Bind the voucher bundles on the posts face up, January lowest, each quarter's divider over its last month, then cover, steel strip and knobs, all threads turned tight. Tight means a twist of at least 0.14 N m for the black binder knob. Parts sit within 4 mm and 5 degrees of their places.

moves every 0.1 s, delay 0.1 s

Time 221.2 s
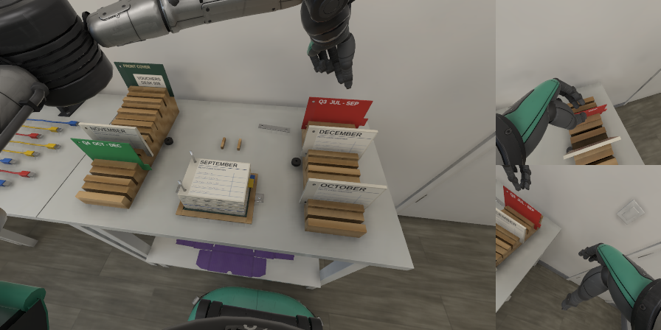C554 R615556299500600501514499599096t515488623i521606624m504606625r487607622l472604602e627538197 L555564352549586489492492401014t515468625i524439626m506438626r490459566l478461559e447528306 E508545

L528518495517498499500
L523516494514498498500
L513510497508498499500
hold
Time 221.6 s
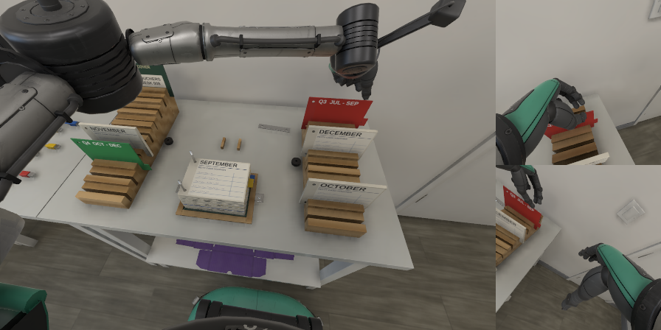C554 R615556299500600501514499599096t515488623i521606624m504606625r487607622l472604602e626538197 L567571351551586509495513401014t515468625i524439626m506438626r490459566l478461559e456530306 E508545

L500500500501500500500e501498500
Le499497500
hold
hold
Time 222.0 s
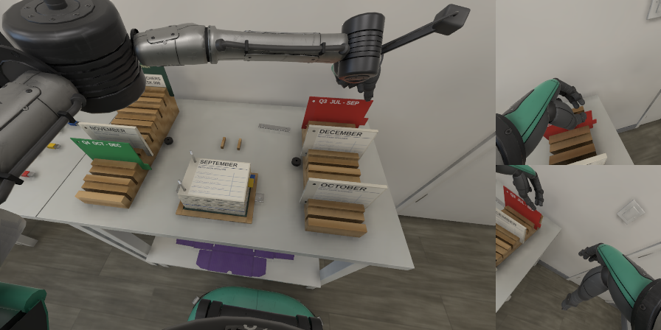C554 R615556299500600501514499599096t515488623i521606624m504606625r487607622l472604602e627538197 L567571351551586511495515401014t515468625i524439626m506438626r490459566l478461559e458530305 E508545

L500508500
L501516500
L501519500
L500516500
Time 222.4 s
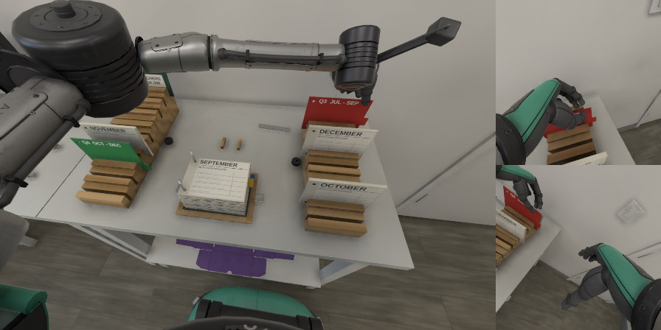C554 R615556299500600501514499599096t515488623i521606624m504606625r487607622l472604602e627538197 L567576351550586511495515401014t515468625i524439626m506438626r490459566l478461559e458532306 E508545

L499510500
hold
L500500500
Lt500496500i500504500m500503500
Lt500494500i500506500m500505500
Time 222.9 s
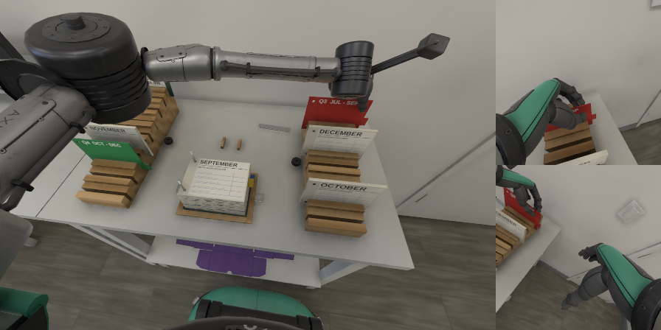C554 R615556299500600501514499599096t515488623i521606624m504606625r487607622l472604602e627538197 L567579351551586511495515401014t515468625i524439626m506439626r490459566l478461559e458534306 E508545

Lt500494500i500506500m500506500
Lt500494500i500506500m500506500
Lt500494500i500506500m500506500
Lt500496499i499503499m500502499
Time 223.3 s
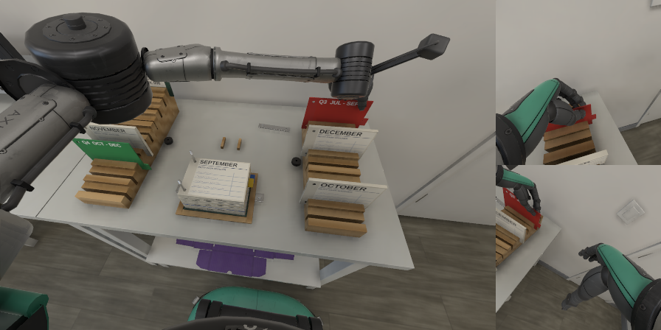C554 R615556299500600501514499599096t515488623i521606624m504606625r487607622l472604602e627538197 L567579351551586511496515401000t515461625i524446626m506445626r490459566l478461559e458534306 E508545

Lt501491496i498505497m500503497r500500498l501499499
L500501499t502486494i498507497m499506496r500500497l501499497
Lt502486494i498507497r500500497
Lt502486495i498508497m499507497r500500497l501500498
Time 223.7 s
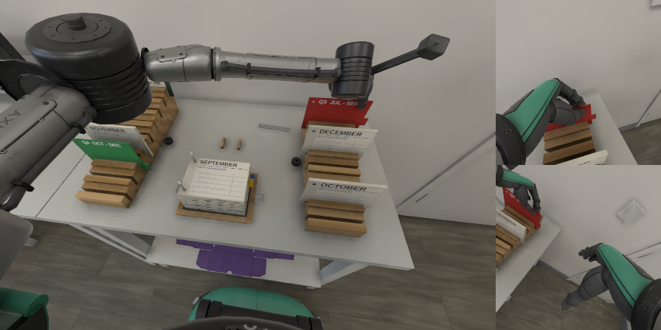C554 R615556299500600501514499599096t515488623i521606624m504606625r487607622l472604602e626538196 L567579350550586511496515401000t515459624i524446626m506446625r490459564l479460557e458534305 E508545

L499497500r500500497l500500498
L499486500r500500497l500500498e499491500
L499473500r500500497l500500498e497483499
L500461500498500500500
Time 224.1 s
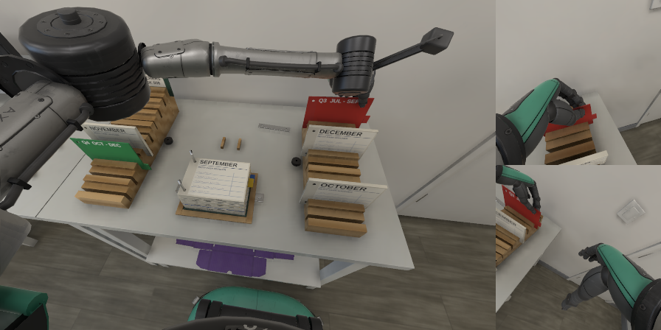C554 R615556299500600501514499599096t515488623i521606624m504606625r487607622l472604602e626538196 L567576351551586511496515401000t515459624i523447626m506446625r490459560l479460554e458533305 E508545

L500456500494500501500t502486495r500499497l500499498
L498453500490501501500
L494453500487501501500
L485467498484501502500r500499498l500499499e494484498
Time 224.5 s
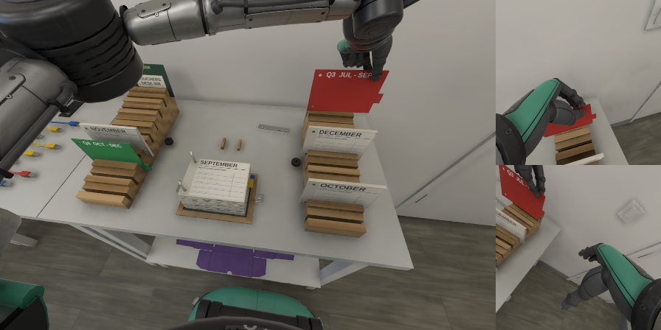C554 R615556299500600501514499599096t515488623i521606624m504606625r487607622l472604602e626538197 L567558351550587502495505400000t515459624i523447626m506446625r490459557l478459552e458526305 E508545

L477484494482501503500e488492500
L470499491481501503500e480502502
L467509489481501502500
L466514489481501502500
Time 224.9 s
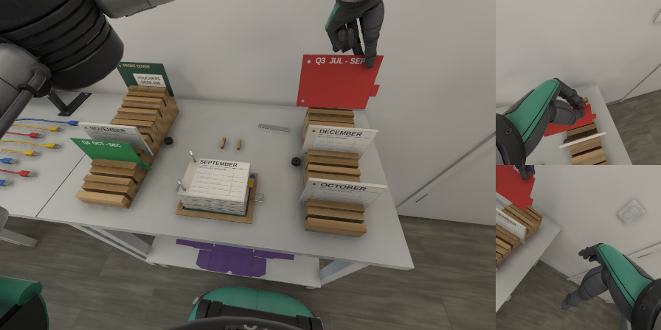C554 R615556299500600501514499599096t515488623i521606624m504606625r487607622l472604602e626538197 L557552346547585479494479402000t515459624i523447626m506446625r490458556l478458551e454522305 E508545

L466515489481501502500
L467515489481501503500
L466515489481501503500
L466515488481502503500
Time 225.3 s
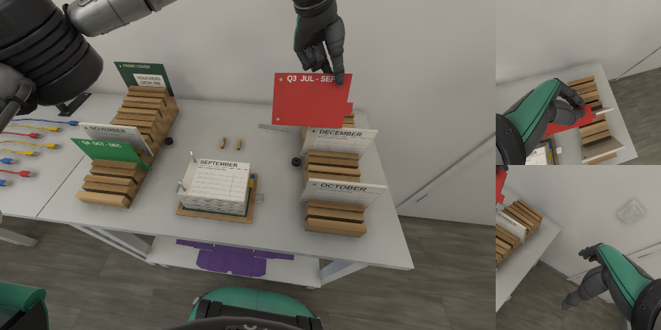C554 R615556299500600501514499599096t515488623i521606624m504606625r487607622l472604602e627538197 L543558341545578456493454412000t515459624i523447626m506446625r490458556l478458551e444527306 E508545

L466516488480502502500
L467517489480501502500e482512498
L467517489481501503500
L467517489481501503500
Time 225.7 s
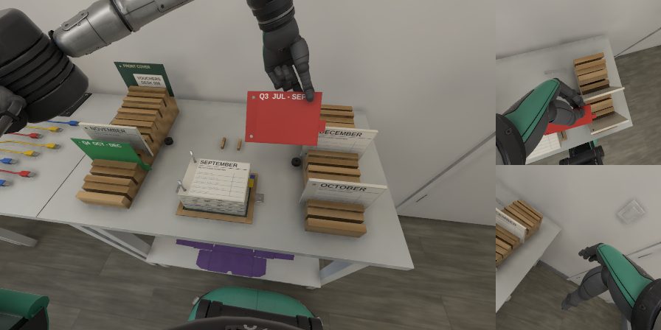C554 R615556299500600501514499599096t515488623i521606624m504606625r487607622l472604602e627538197 L529564335542564435493431428000t515459624i523447626m506446625r490458556l478458551e436533306 E508545

L467517489481501503500
L468518489481501503500
L469518488481502503500
L469518488481502502500
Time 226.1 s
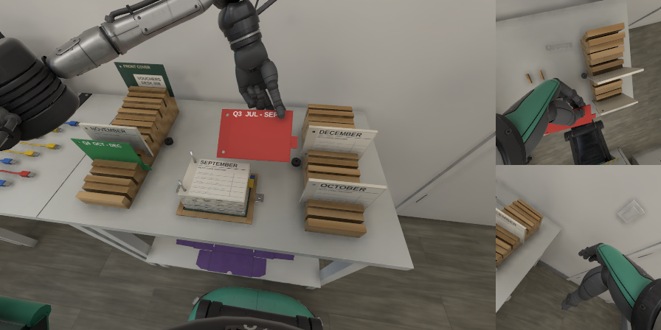C554 R615556299500600501514499599096t515488623i521606624m504606625r487607622l472604602e627538197 L515571330539545420495414449000t514459624i523447626m506446625r490458556l478458551e429539304 E508545

L469517489481501502500
L469518489481501503500
L470518489482502503500
L473516489484502502500e492510496
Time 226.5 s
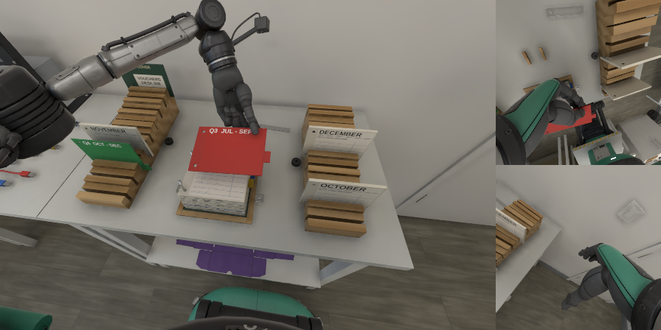C554 R615556299500600501514499599096t515488623i521606624m504606625r487607622l472604602e627538197 L502578325536523410497403474000t514459624i523447625m506446625r490458556l478458551e424546302 E508545

L478513491486501502500e493507496
L487507495492500501500
hold
L500500500500501500500
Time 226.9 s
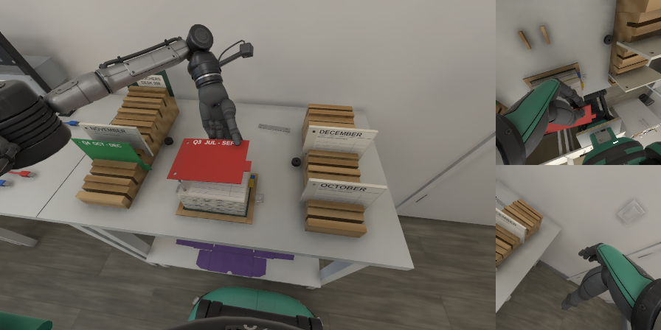C554 R615556299500600501514499599096t515488623i521606624m504606625r487607622l472604602e627538196 L494581322535509407498401490000t514459624i523447625m506446625r490458556l478458551e421549300 E508545

hold
Lt501486495i499507497r499499500
hold
hold
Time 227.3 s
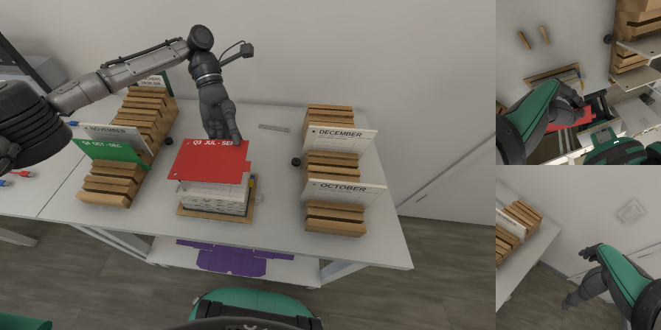C554 R615556299500600501514499599096t515488623i521606624m504606625r487607622l472604602e626538197 L494582322534509407498401490000t514460624i523448625m506446625r490457556l478458551e421549300 E508545

L500504499499499501500
L500508499498498502500
L500511500498498502500
L500510500498498502500
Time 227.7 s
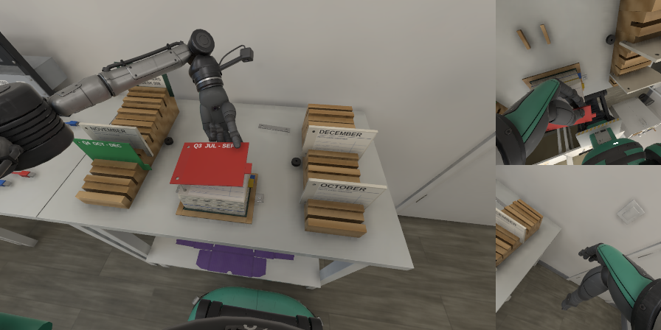C554 R615556299500600501514499599096t515488623i521606624m504606625r487607622l472604602e627538197 L494584322536508407500400492000t514460624i524448625m506446625r490457556l478458551e421550300 E508545

L500510500
L500509500
L500508500
L500507499500499500500
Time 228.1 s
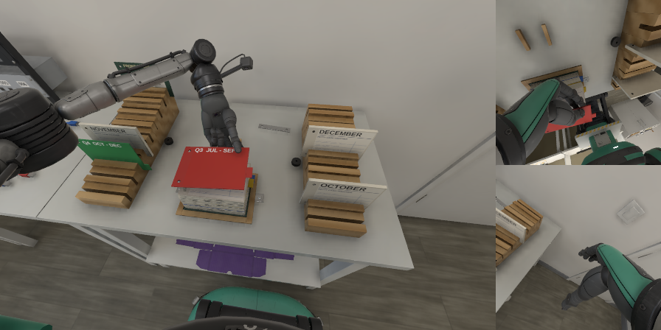C554 R615556299500600501514499599096t515488623i521606624m504606625r487607622l472604602e627538197 L495588322537507407502400493000t514460624i524448625m506446625r490457556l478458551e422552300 E508545

L500507499500498499500
L499506500500498498500
L499504500500499495500
L499502500500500493500
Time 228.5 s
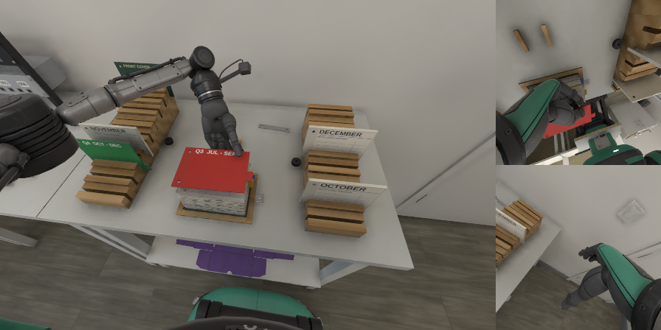C554 R615556299500600501514499599096t515488623i521606624m504606625r487607622l472604602e627538197 L495591322539506408500400493000t514460624i524447625m506447625r490457556l478458551e421554299 E508545

L500500500500501495500
L500500500499502497500
L501500500499502498500
L500500500500502499500
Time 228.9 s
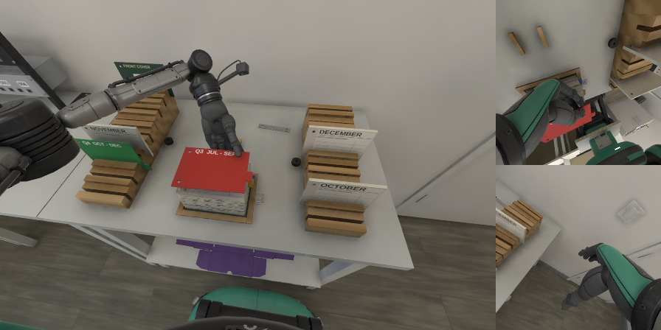C554 R615556299500600501514499599096t515488623i521606624m504606625r487607622l472604602e627538197 L494591322538503407493400494000t515460624i524447625m506448625r490457556l478458551e421555299 E508545

hold
hold
L500500500500500499500
hold
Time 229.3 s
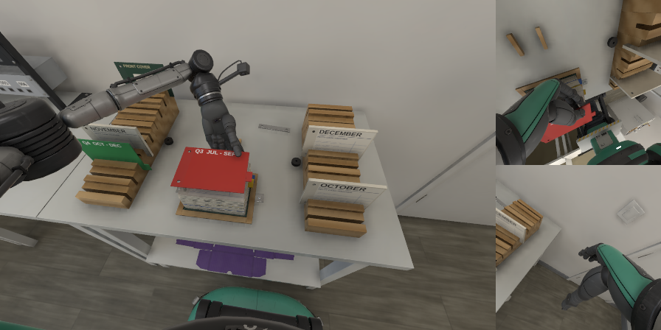C554 R615556299500600501514499599096t515488623i521606624m504606625r487607622l472604602e627538197 L494591322537503407493400494000t515460624i524447625m506448625r490457556l478458551e422555299 E508545

Lm500504498
hold
L500499500500502500500
L501499500500503500500
L502500500500504500500
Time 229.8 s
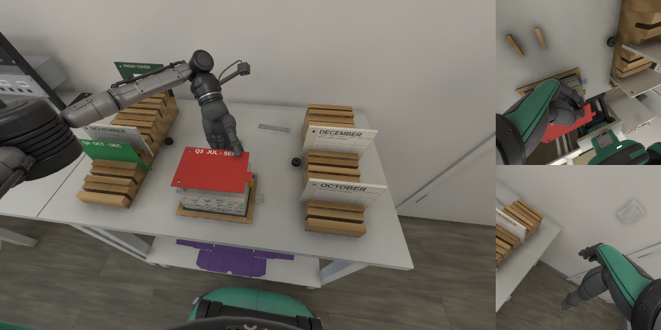C554 R615556299500600501514499599096t515488623i521606624m504606625r487607622l472604602e627538197 L494591322535503406492401494000t515460624i524447625m506448625r490457556l478458551e422555299 E508545

L501500500500504500500
L500500499500501499500
L500500499500497498500
L500501499499495498500
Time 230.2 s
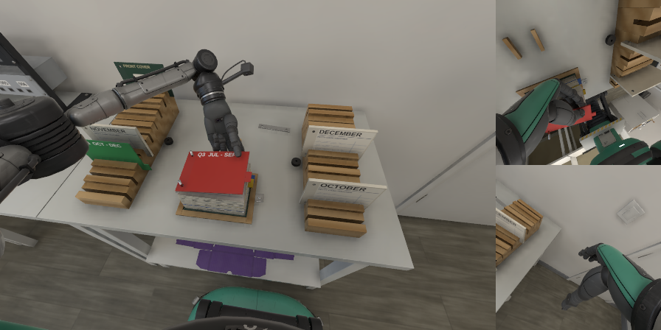C554 R615556299500600501514499599096t515488623i521606624m504606625r487607622l472604602e626538196 L495591322533502406491401494000t514459624i524447625m506446625r490457556l478458551e424555300 E508545

L499501500499495498500
L500500500500498499500
hold
L501500499500501500500
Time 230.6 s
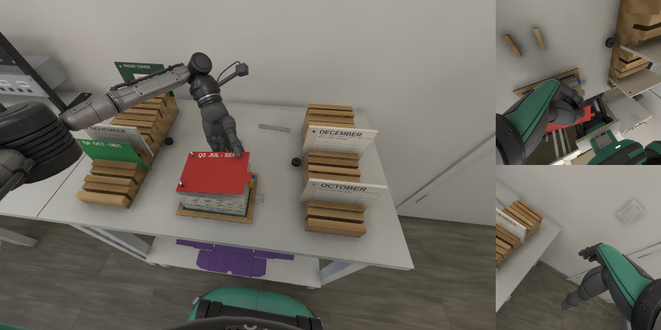C554 R615556299500600501514499599096t515488623i521606624m504606625r487607622l472604602e627538197 L495591322537501407489401494000t514459624i524447625m506446625r490457556l478458551e422556299 E508545

hold
hold
hold
L500500500499500494500
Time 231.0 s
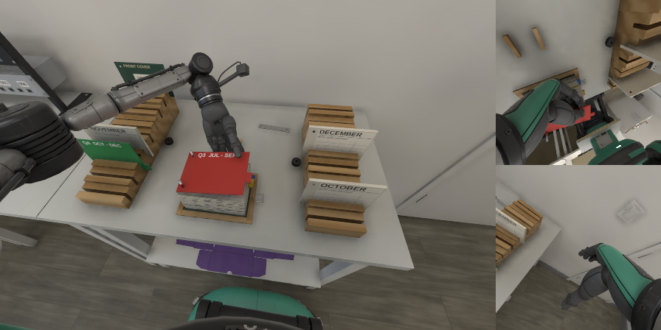C554 R615556299500600501514499599096t515488623i521606624m504606625r487607622l472604602e627538197 L495591322537501407489401495000t514460624i524447625m506446625r490457556l478458551e422556299 E508545

L500500500499500489500
L499501500498500489500
L499500500498500491500
L500500500499500494500
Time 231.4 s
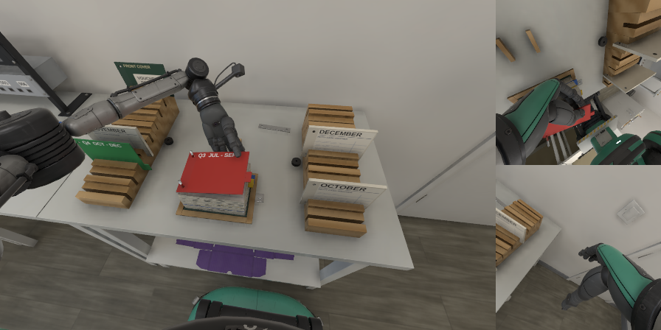C554 R615556299500600501514499599096t515488623i521606624m504606625r487607622l472604602e627538197 L494591322536495407476403496000t514460624i524447625m506447625r490457556l478458551e421558298 E508545

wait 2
Lt502485494
L500500500t502489496i499506498m500504498
Lt501496499i500502499m500501499
L501500501t500501500i500499500m500499500
hold
